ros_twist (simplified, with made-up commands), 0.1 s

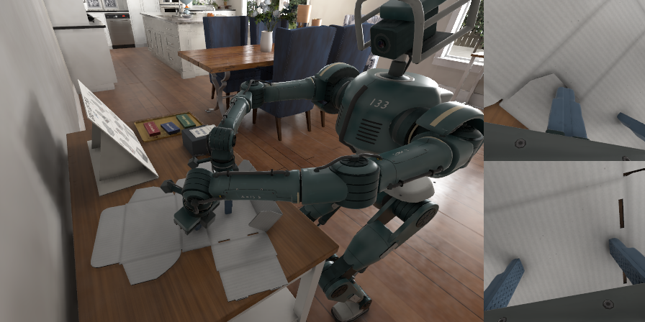R 534 -31 15, 1 0 -100, -2 -100 0, 109. L 635 69 26, 3 -37 -93, -84 -51 18, 0. Base. Camera 681 558 551, -28 -79 -55, -95 32 2

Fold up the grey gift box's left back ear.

right_twist: {linear: {x: 0.000, y: 0.000, z: 0.000}, angular: {x: 0.00, y: 0.00, z: 0.00}}
right_gripper: {position: 0.110}
left_twist: {linear: {x: 0.000, y: 0.000, z: 0.000}, angular: {x: 0.00, y: 0.00, z: 0.00}}
left_gripper: {position: 0.000}
cmd_vel: {linear: {x: 0.000, y: 0.000}, angular: {z: 0.00}}
